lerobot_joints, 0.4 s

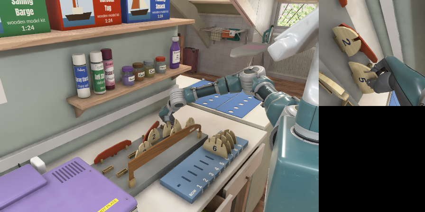R joints 101 66 -120 86 54 -57 32, 580 -489 82, -17 -46 -87, 98 -12 -13, 0, tips 16 40 124, 21 57 126, 4 53 125, -12 49 122, -28 59 109. Torso joints 739. Base. Camera 146 503 686, 41 -81 -42, -89 -45 0
{"j1.pos": 101.4, "j2.pos": 66.0, "j3.pos": -120.4, "j4.pos": 86.1, "j5.pos": 54.4, "j6.pos": -57.3, "j7.pos": 32.4, "grip.pos": 0, "thumb_x.pos": 15.9, "thumb_y.pos": 40.2, "thumb_z.pos": 123.8, "index_x.pos": 21.3, "index_y.pos": 56.6, "index_z.pos": 126.5, "middle_x.pos": 4.0, "middle_y.pos": 52.9, "middle_z.pos": 124.7, "ring_x.pos": -12.1, "ring_y.pos": 49.5, "ring_z.pos": 121.6, "little_x.pos": -27.7, "little_y.pos": 59.1, "little_z.pos": 109.5, "t1.pos": 739.1, "forward.pos": 0.0, "left.pos": 0.0, "turn_left.pos": 0.0}

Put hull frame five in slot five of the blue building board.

{"j1.pos": 104.0, "j2.pos": 66.3, "j3.pos": -121.5, "j4.pos": 86.7, "j5.pos": 55.5, "j6.pos": -58.3, "j7.pos": 31.5, "grip.pos": 0, "thumb_x.pos": 17.5, "thumb_y.pos": 61.3, "thumb_z.pos": 113.9, "index_x.pos": 20.3, "index_y.pos": 44.6, "index_z.pos": 122.1, "middle_x.pos": 4.4, "middle_y.pos": 47.3, "middle_z.pos": 121.9, "ring_x.pos": -11.5, "ring_y.pos": 46.1, "ring_z.pos": 120.0, "little_x.pos": -27.7, "little_y.pos": 59.4, "little_z.pos": 109.5, "t1.pos": 738.9, "forward.pos": 0.0, "left.pos": 0.2, "turn_left.pos": 0.0}
